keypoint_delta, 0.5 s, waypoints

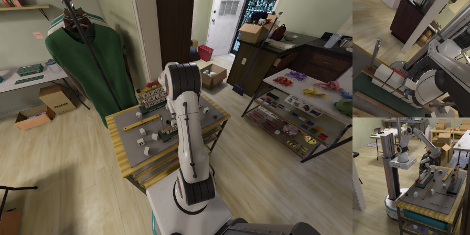R 25 652 567, 0 100 -1, 52 -1 -85, 21, tips 21 44 176, 34 86 178, 9 86 178, -14 62 79, -31 59 72. Base. Head -32 49. Camera 804, 0 75 66, 100 0 0

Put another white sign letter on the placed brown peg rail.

R500514499508499488492499513t501513496i499494498m499493497r500500500l501500501 B500500500
